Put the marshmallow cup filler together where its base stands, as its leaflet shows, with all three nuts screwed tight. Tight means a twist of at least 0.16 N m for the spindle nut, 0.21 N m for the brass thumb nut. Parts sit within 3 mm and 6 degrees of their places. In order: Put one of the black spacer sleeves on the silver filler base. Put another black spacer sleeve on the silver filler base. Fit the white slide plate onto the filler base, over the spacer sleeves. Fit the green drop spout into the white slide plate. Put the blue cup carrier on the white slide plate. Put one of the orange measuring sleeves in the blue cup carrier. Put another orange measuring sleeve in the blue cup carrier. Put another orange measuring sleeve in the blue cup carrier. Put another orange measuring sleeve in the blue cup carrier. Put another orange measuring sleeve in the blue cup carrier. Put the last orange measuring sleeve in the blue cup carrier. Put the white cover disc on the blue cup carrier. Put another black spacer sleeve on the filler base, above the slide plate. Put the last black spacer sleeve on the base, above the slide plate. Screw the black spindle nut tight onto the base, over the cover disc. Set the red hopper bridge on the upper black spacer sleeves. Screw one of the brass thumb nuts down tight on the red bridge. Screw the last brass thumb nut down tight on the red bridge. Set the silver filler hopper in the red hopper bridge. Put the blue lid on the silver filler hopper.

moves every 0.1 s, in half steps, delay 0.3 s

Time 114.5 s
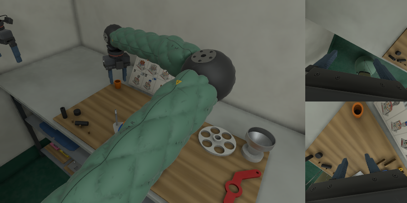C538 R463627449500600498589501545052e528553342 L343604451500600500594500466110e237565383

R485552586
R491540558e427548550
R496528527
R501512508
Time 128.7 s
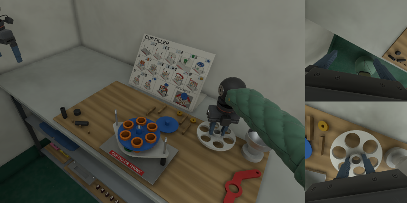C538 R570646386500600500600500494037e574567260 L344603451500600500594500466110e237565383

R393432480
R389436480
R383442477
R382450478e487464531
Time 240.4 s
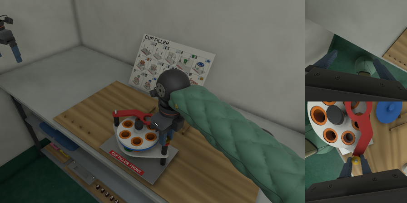C538 R515623355500600500577500564025e576573245 L343603450500600500594500466110e237566384

R499498503502604499500
R501498502502590499500e499492509
R501498502502572499500
R501498502502558499500
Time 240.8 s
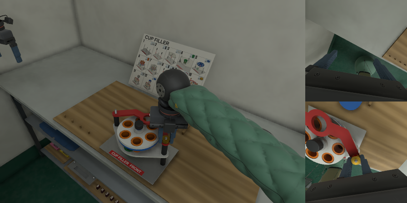C538 R515623355500600500599500488025e576572245 L343604450500600500594500466110e237566384

R501498502500548500500
R501498502500540500500
R501498502502532499500
R501498502502528499500e499494509
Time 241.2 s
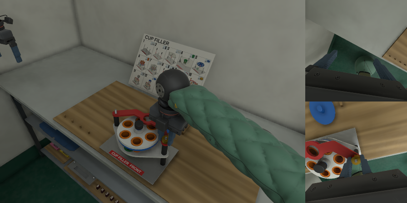C538 R515623355500600500577500436025e576572245 L343604451500600500594500466110e237565384

R501498502502528499500
R501498502502528499500
R501498502502528499500
R501498502502520499500
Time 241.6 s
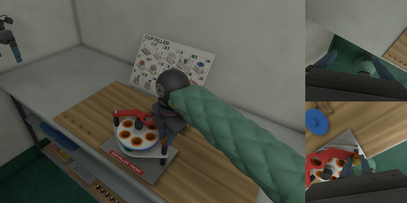C538 R515623355500600500560500420025e576571245 L343603451500600500594500466110e237565384

R502498499502512499500
R502498499502510499500
R502498499502510499500
R501498502502508499500
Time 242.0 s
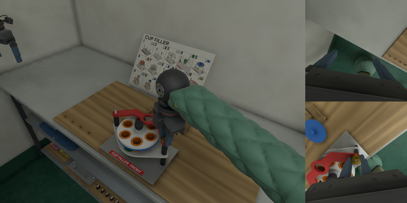C538 R515623356500600500542500409025e576571245 L343603451500600500594500466110e237565384

R501498502500508500500
R501498502502510499500
R502498499502510499500
R499498498500496500500
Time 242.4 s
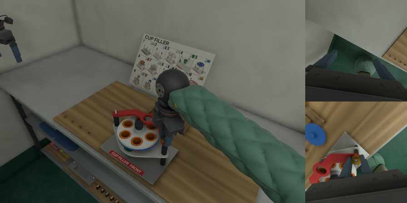C538 R515623356500600500535500406025e576572245 L343603451500600500594500466110e237565384

hold
hold
hold
hold
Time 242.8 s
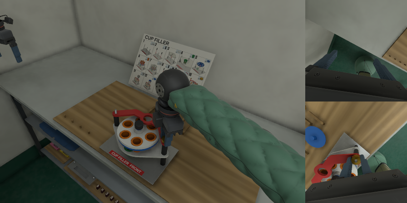C538 R515623356500600500532500405025e576572245 L343604451500600500594500466110e237565384

R499498498500514500500
R499498498500528500500
R499498498500522500500
hold
hold
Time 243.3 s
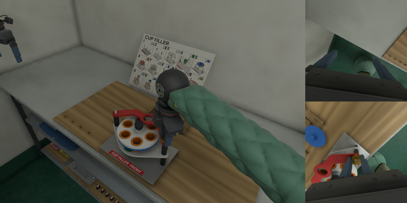C538 R515623356500600500532500405025e576572245 L343603451500600500594500466110e237565384

R499498498500510500500
R499498498500518500500
R499498498500514500500
hold
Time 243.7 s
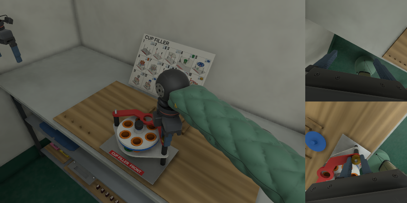C538 R515623356500600500520500402025e576572245 L343603451500600500594500466110e237565383

hold
R499498498500512500500
R499498498500520500500
R499498498500516500500
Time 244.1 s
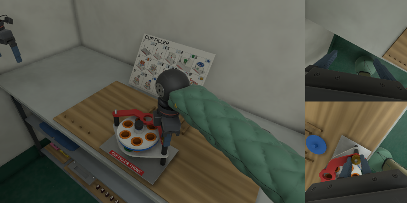C538 R515623356500600500512500401025e576572245 L343603451500600500594500466110e237565383

hold
hold
R499498498500510500500
R499498498500518500500e499492509
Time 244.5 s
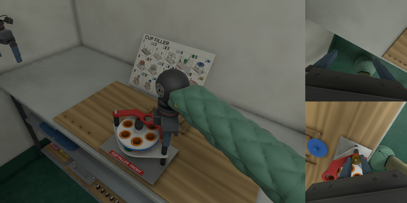C538 R515623356500600500504500400025e576572245 L343603451500600500594500466110e237565383

R499498498500514500500
hold
hold
R499498498500514500500
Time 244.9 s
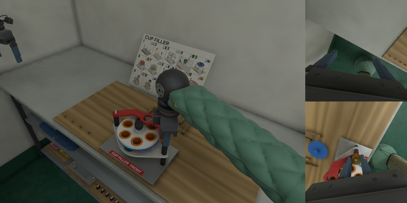C538 R515623356500600500498500400025e576571245 L343603451500600500594500466110e237565383

R499498498500524500500
R499498498500528500500
R499498498500530500500
R499498498500524500500
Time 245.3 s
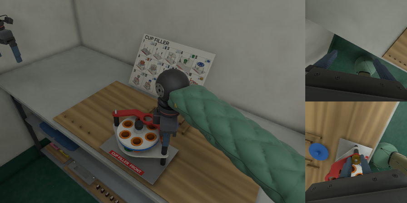C538 R515623356500600500491500400025e575571245 L343603451500600500594500466110e237565383

R499498498500514500500
R499498498500512500500
R499498498500510500500
R499498498500510500500
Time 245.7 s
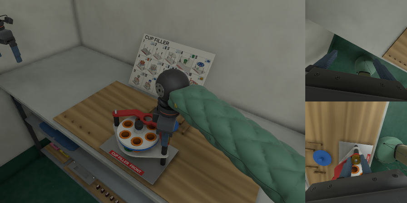C538 R515623356500600500473500404025e576571245 L343603451500600500594500466110e237565383

R499498498500512500500
R499498498500520500500
R499498498500526500500
R499498498500528500500e499492509
